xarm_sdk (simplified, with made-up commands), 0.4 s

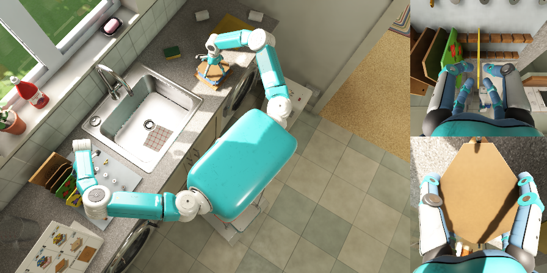R 533 -400 69, 0 0 -100, 7 -100 -1, 126, tips 0 -81 119, 81 0 118, 0 80 119, -80 0 119. L 514 510 167, -9 49 -87, -57 -74 -36, 28, tips 0 20 123, 21 0 123, 0 -21 123, -21 0 123. Base. Camera -115 295 1438, 26 -24 -93, -72 -69 -3
right.set_servo_cartesian([532.5, -400.1, 69.0, -179.7, 0.2, 4.0])
right.set_gripper_position(850)
right.move_thumb(0.0, -80.5, 118.7)
right.move_index(81.0, 0.0, 118.3)
right.move_middle(0.0, 80.1, 118.7)
right.move_ring(-80.0, 0.0, 118.8)
left.set_servo_cartesian([513.9, 509.5, 167.2, -157.7, 20.1, -29.9])
left.set_gripper_position(189)
left.move_thumb(0.0, 20.4, 122.7)
left.move_index(21.2, 0.0, 123.4)
left.move_middle(0.0, -21.0, 123.3)
left.move_ring(-20.8, 0.0, 123.3)
base.move(0.0, 0.0, 0.0)

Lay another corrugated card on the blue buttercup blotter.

right.set_servo_cartesian([532.3, -400.4, 40.4, -179.8, 0.1, 4.0])
right.move_thumb(0.0, -72.2, 122.5)
right.move_index(67.5, 0.0, 124.1)
right.move_middle(0.0, 68.2, 123.7)
right.move_ring(-71.0, 0.0, 122.8)
left.set_servo_cartesian([511.5, 521.6, 145.8, -157.4, 20.5, -30.0])
left.set_gripper_position(187)
left.move_thumb(0.0, 21.0, 122.9)
left.move_index(21.3, 0.0, 123.5)
left.move_middle(0.0, -21.5, 123.4)
left.move_ring(-20.7, 0.0, 123.3)
